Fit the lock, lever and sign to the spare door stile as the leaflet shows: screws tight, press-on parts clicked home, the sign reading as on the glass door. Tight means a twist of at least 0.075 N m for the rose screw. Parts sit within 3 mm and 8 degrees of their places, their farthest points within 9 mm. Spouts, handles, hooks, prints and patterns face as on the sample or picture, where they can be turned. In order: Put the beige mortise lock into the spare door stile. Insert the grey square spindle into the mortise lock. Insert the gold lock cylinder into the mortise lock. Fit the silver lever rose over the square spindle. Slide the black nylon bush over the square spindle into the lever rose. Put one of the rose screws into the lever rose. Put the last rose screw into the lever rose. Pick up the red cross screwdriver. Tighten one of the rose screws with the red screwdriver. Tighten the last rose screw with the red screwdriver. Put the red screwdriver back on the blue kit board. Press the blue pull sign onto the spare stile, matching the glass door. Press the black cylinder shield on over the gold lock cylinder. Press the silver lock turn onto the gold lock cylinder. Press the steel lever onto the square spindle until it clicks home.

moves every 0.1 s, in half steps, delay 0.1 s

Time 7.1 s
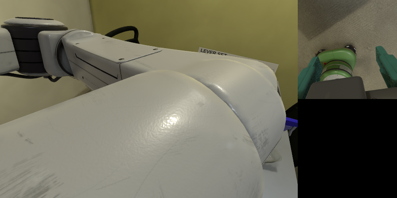C540 R500576255500600500566500425094e455534322

hold
B502500501
B506500502
B511501503
B517502505
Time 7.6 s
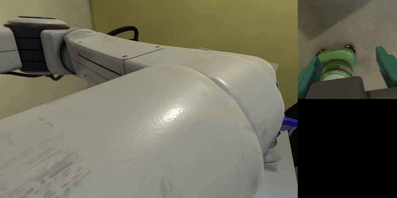C540 R502576258500600500567500425094e456534324

B522502507
B526502508
B530503509
B533503511
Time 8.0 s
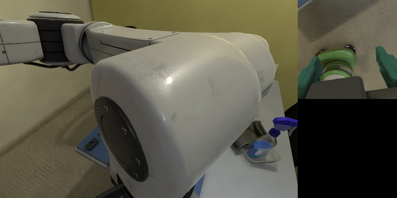C540 R508576270500600500568500427094e461534336

B534503511
B535503511
B535503511
B534503511
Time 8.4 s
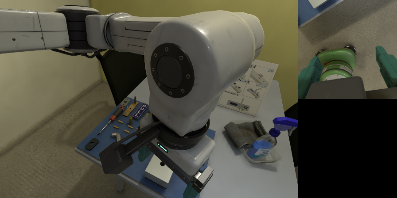C540 R516576288500600500571500429094e466534351

B532503510
B528502509
B525502508
B521502507
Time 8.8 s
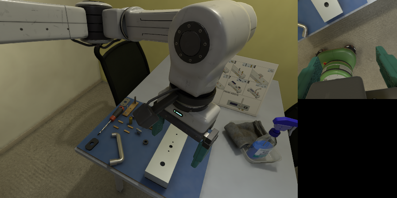C540 R523576303500600500573500432094e471534364

B515501505
B509501503
B504501501
hold
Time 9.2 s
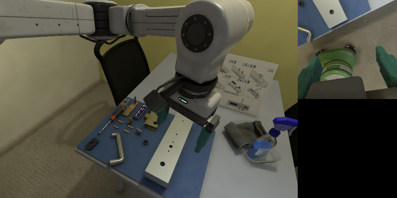C540 R524576307500600500574500432094e472534369

hold
hold
R500506500e500506500
R500520500e500520500
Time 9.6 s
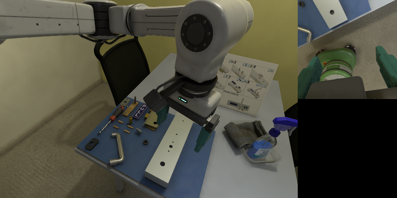C540 R524577307500600500574500432094e472534369

R500534500e500536500
R500546500e500546500
R500554500e498552500
R500552500e498550500
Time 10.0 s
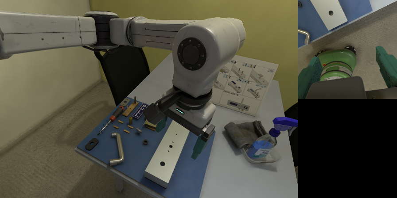C540 R524586307500600500574500432094e472544369

R498544500e500544500
R498542500e500542500
R500544500e500544500
R500544500e500544500
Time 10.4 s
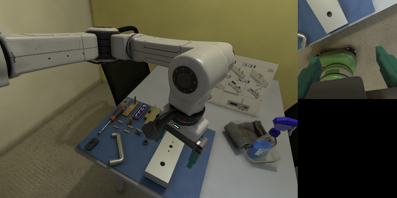C540 R524596307500600500574500432094e472553369

R500542498e500544500
R500540498e500542500
R500532500e502536500
R500520500e502526502
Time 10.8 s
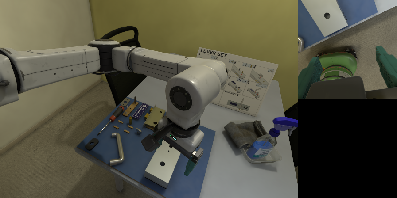C540 R524605307500600500574500432094e472562369

hold
hold
hold
hold
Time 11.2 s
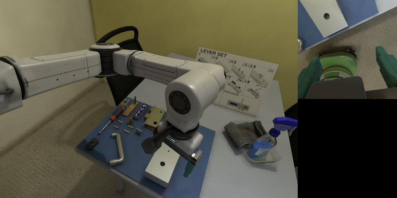C540 R524606307500600500574500432094e472563369

hold
R489496519500506502500e483480515
R479492542498514502500e458460533
R465488571498522504500e433440547
R456486591498528504500e417448546
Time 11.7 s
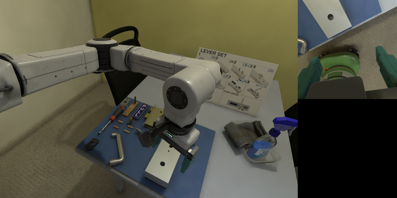C540 R521604313499600499569500427094e464556375

R449482604498532506500e405468543
R445482608498534506500e400484535
R444482610500534506500e406480527
R444482610501534508500e407452522
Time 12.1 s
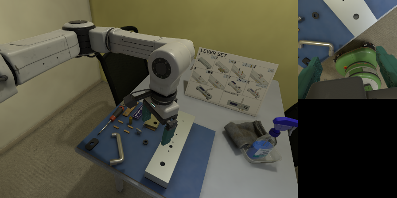C540 R511601336495600499549502413094e443550383

R446482610501534508500e413448516
R446480612502536506500
R446482610502536506500
R446480610503534508500
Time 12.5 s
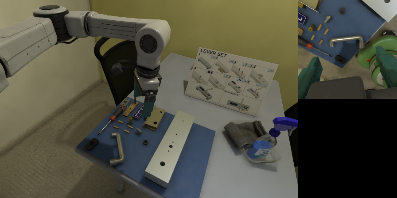C540 R500597359490599501526504404094e428543385

R500498502502500500500
hold
hold
hold
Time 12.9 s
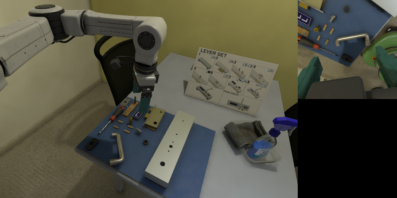C540 R500597358490600502525504403094e428543386

hold
R498500502
R498504502498500498500
R500500500500500500500
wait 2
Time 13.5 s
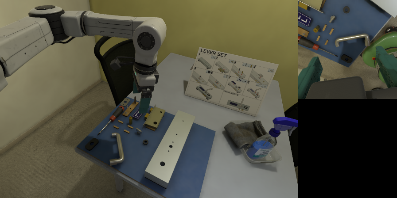C540 R500598358490600502525504403094e428543386

hold
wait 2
R500500500500502498500
R504504502498506494500
R511512507495512486500
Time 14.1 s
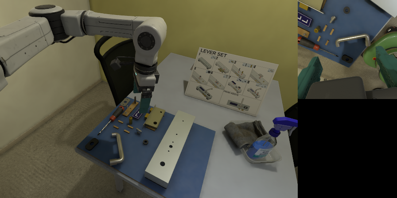C540 R501598358492600501523503403094e428544386

R513518517492510476500
R512520531490504465500
R513516543489500455500
R514508553492498448500
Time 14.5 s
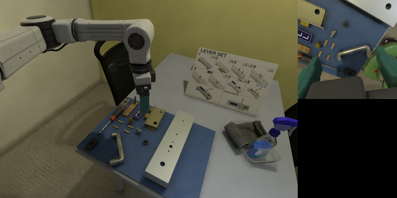C540 R504602366521598493518489402094e414555384

R510498563498496446500
R503488568504492448500
R497482568509492451500
R490478563511492459500
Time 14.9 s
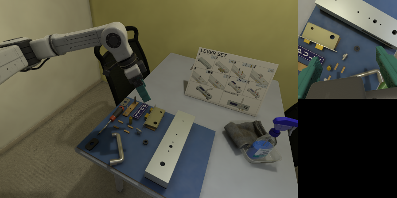C540 R505600378552585497518486403094e394571377

R488480553510492469500
R492486535507494481500
R497494516503496492500
hold
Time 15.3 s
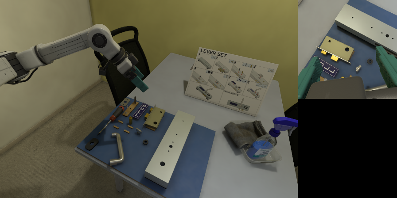C540 R503597386565576503520488403094e387578371

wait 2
R500500498
B500499501
R502498496 B500498503
R506498496500502500500 B500497504
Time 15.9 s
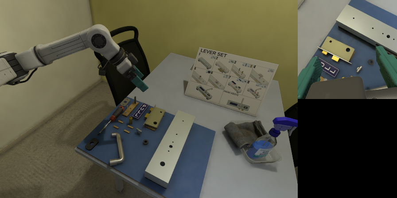C540 R503597386565576504520488403094e387578371

R508500495 B500497505
R508500493500502500500 B500496506
R507500491500504500500 B500495507
R509498491 B500495508
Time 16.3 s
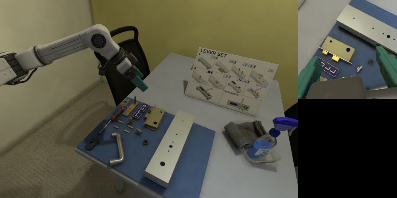C540 R503597386565576504520488403094e387578371

R511500491500504500500 B500494509
R511500491500504500500 B500493510
R513500489500506500500 B500492511
R513498489500506500500 B499491512
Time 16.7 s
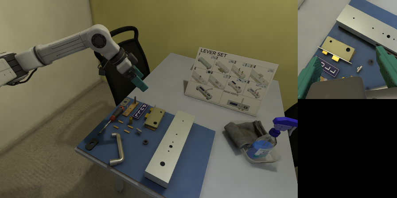C540 R503597387565576504520488403094e387578370

R517498487500506500500 B499491513
R517498485500506500500 B500490514
R517500487500506500500 B500490515
R519500485500506500500 B500489516
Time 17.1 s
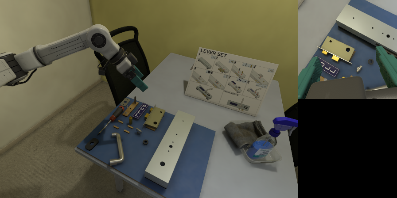C540 R503597386565576504520488403094e387578370

R519500485500506500500 B500488517
R521500483500506500500 B500488518
R521498481500508500500 B500488519
R521498483500508500500 B500487519
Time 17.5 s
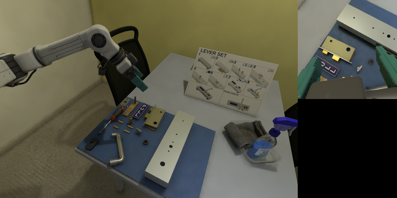C540 R502597387565576504520488403094e387578369

R525500482500508500500e517494511 B500486520
R525500480500508500500 B500486521
R523500480500510500500 B500485521
R525500478500510500500 B500485521
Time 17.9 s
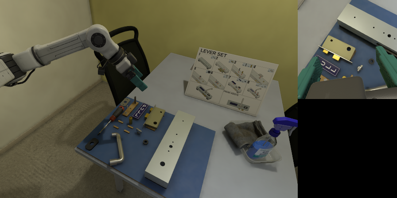C540 R502597387565576504520488403094e387577368

R527498478500508500500 B500485522
R527498478500508500500 B499485523
R529498478500510500500 B499484523
R527500478500510500500 B500483523
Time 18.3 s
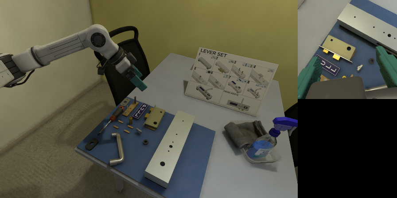C540 R502597387564576504521488403094e387577367

R527500478500510500500 B500484524
R528500476500510500500e517498511 B500484524
R526498476500510498500e519496511 B500483524
R529500478500510500500 B500483524
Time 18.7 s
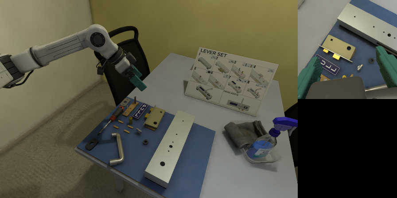C540 R501597387565576504521488403094e387577365

R529500478500510500500 B500483524
R529500478500510500500 B500484524
R528498476500510500500 B500484525
R527498478500510500500 B500483525
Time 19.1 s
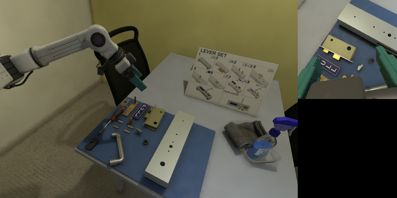C540 R501597388565576504521488403094e387577364

R529498478500510500500 B500483524
R529500478500510500500 B500484523
R527500478500510500500 B500484523
R527500478500510500500e515496511 B500484523
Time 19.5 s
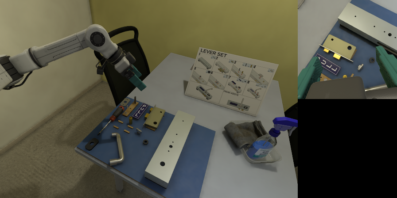C540 R501597388564576504521488403094e387577363

R527498478500510500500e517492513 B500484523
R525498478500508500500 B499485523
R527500478500508500500 B499485522
R525500480500508500500 B500485521
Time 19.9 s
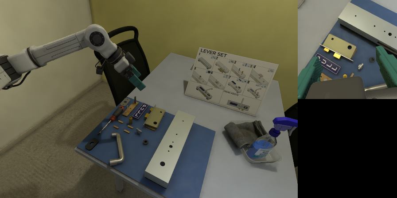C540 R500597388564576505521488403094e387576362

R525500480500510500500 B500485521
R523500480500508500500 B500486520
R523498482500508500500 B500487520
R523500482500508498500 B500487519
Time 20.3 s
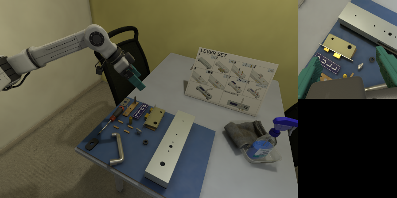C540 R500597388564576505521488403094e387576361

R521500483500508498500 B500487518
R521500483500508500500 B500488517
R519498487500506500500 B500489517
R519498487500506500500 B500490516
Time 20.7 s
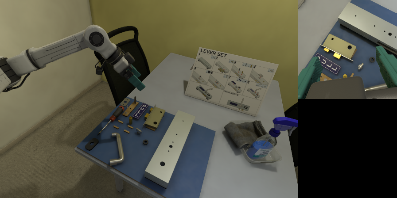C540 R499597388565576505521488403094e387577360

R517498485500506500500e511492509 B500490515
R515500487500506500500 B500490514
R515500489500506500500 B500491513
R515500489 B499492511
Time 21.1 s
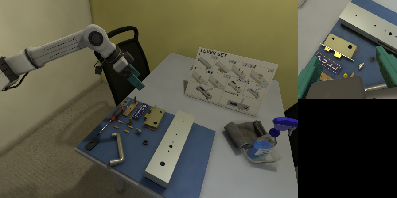C540 R499597388565576505521488403094e386576360

R513500489500504500500 B499493510
R511498489500504500500 B500493510
R509500491500504500500 B500494509
R510500493 B500495508
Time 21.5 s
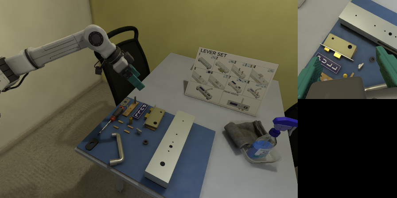C540 R499597388565576505522488403094e386576359

R508500493500502500500 B500496506
R506500496500502500500 B500496505
R506498496500502500500 B500497504
R504498496500502500500 B500498503
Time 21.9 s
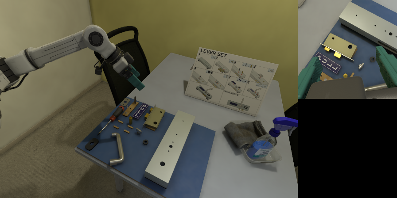C540 R499597388565576505522488403094e386576359

B500499502
hold
R500500500
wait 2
R485494513501510518500
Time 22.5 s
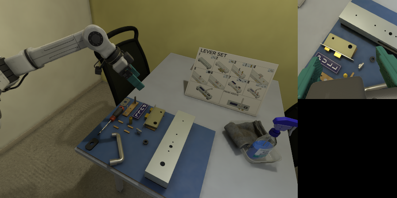C540 R499597388565576505522488403094e386576359

R466488530501522538500
R445482550506534558500
R430476563511542573500
R423470568520546581500e570354549
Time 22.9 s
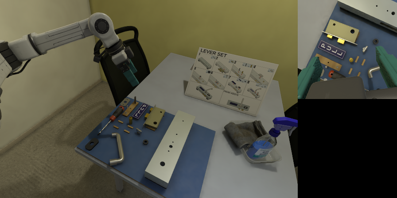C540 R490595396538593498506496400094e395554370

R424470567525546576500e566366531
R440474554524536560500
R457482539519526543500
R477492520512514523500
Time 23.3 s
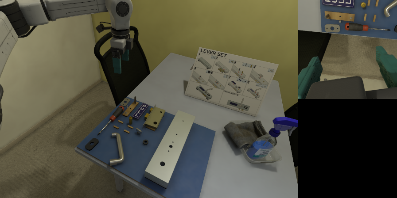C540 R476589409491599510475507403094e405534374

R492498507
R500500500502500502500
hold
R502502496500500500500
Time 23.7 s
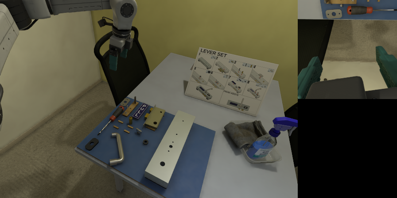C540 R475589410484598514471509405094e406532374

R505514484498506496500
R512528465493514492500
R518546443489524491500
R527562424485532487500e478548496
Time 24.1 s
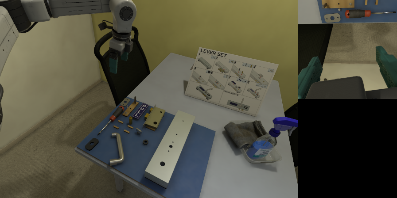C540 R476593405488599512465507407094e404537374

R530572414483536485500
R532574410481538485500
R532572412481538487500
R528564418481534489500
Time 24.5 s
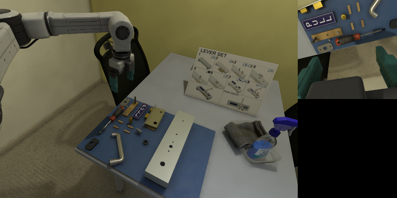C540 R483608387500600500441500419094e401551373

R521550434485526493500e504544496
R515534457490518495500e506526498
R508518477494510496500
hold
